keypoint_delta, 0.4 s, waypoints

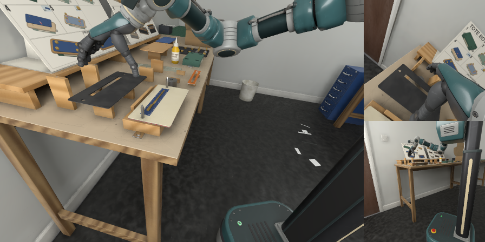R -177 159 439, -9 100 1, -99 -9 10, 96, tips 15 -23 117, 22 117 118, 4 117 119, -12 117 115, -27 112 97. Base. Camera 1075, 5 57 82, 100 -8 0

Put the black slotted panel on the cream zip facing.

R501509500499501501499500501t500500500m500500500r500500500l499503497 B500500500
